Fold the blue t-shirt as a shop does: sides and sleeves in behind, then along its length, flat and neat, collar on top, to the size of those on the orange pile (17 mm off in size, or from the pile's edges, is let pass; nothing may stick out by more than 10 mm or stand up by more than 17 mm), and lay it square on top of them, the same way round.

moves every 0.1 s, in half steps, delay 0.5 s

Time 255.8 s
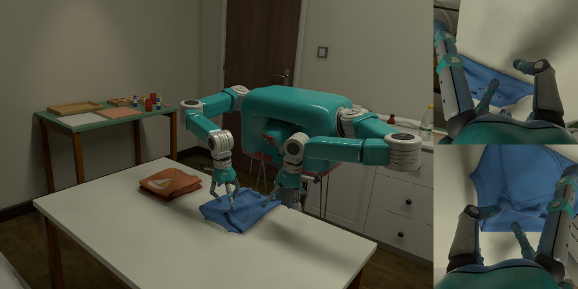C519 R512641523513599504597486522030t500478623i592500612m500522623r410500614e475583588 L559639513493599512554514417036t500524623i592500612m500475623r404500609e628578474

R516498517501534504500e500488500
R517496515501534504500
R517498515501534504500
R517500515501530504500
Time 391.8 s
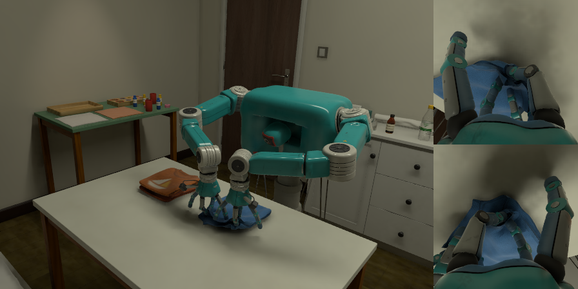C519 R496655521503600504553495585000t500494621i575500622m500507619r424500622e474592589 L519652500500600500469500405000t500509621i576500622m500495618r425500622e590590485

R498496499497500503500t500478503i512500492m500524505r486500490
R500496500497500503500i510500493r490500492
R500494500498500501500t500494500i507500494m500509501
R499494502498500501500t500499500
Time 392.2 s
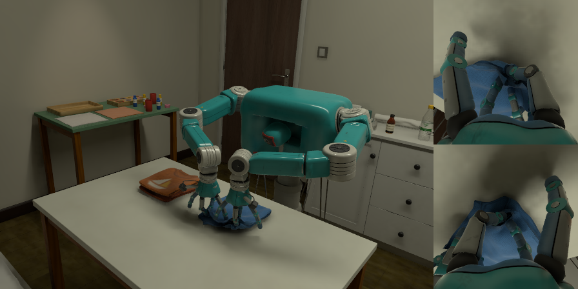C519 R496655520502600504553496585000t500493620i577500621m500507619r422500621e475592588 L519652500500600500469500405000t500509621i576500622m500495618r425500622e590590485

R501490504
R500484506500498500500
R498480508
R495478511500498500500e487482509
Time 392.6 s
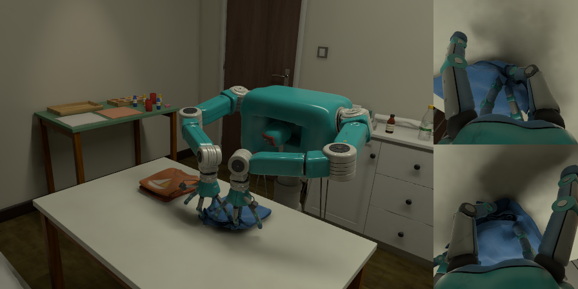C519 R496655520500600501553499585042t500471623i592500612m500527623r406500610e475591588 L519652500500600500469500405000t500509621i576500622m500495618r425500622e590590485

R491480516500500500500
R488482520500504500500
R483484524500506500500
R479484530500508500500
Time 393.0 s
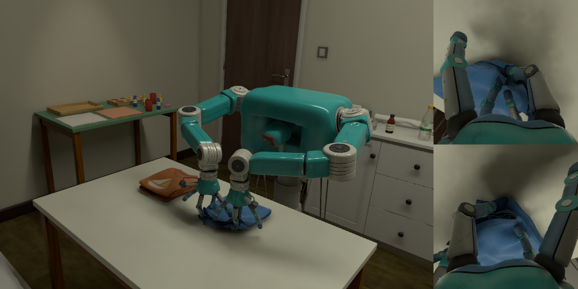C519 R495653520500600501552500585044t500471623i596500608m500529623r404500609e473590589 L519652500500600500469500405000t500509621i576500622m500495618r425500622e590590485

R479486531500508500500
R479486531500508500500
R480488526500506500500
R484492519500508500500
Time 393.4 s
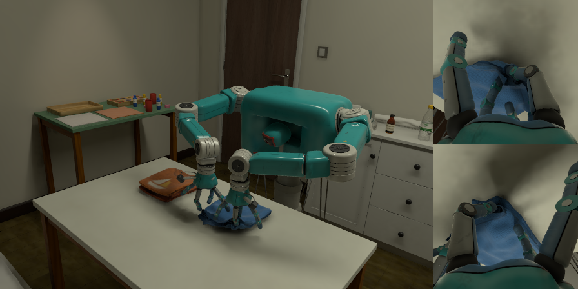C519 R493649524500600500553500585044t500471623i596500608m500529623r404500609e470587592 L519652500500600500469500405000t500509621i576500622m500495618r425500622e590590485

R493494510500518500500
R496494505500530500500
R498496501500534500500
R498496501500534500500
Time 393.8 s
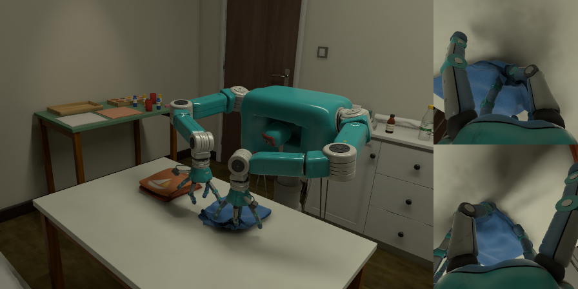C519 R488647529499600500558500582044t500471623i596500608m500529623r404500609e464586598 L519652500500600500469500405000t500509621i576500622m500495618r425500622e590590485

R498496501500534500500
R498496499500534500500
R498496499498532499500
R498496499498534499500
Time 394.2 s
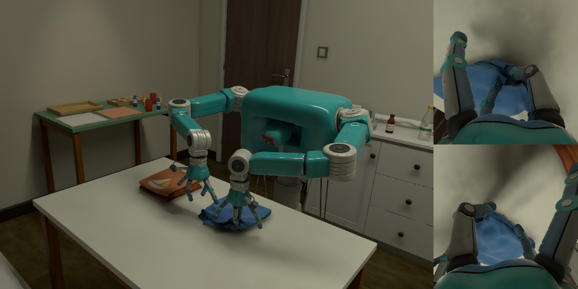C519 R486646532499600500571500571044t500471623i596500608m500529623r404500609e462586601 L519652500500600500469500405000t500509621i576500622m500495618r425500622e590590485

R498496499500534500500e500492500
R501498498500532500500
R501498496500530500500
R501498496499528498500
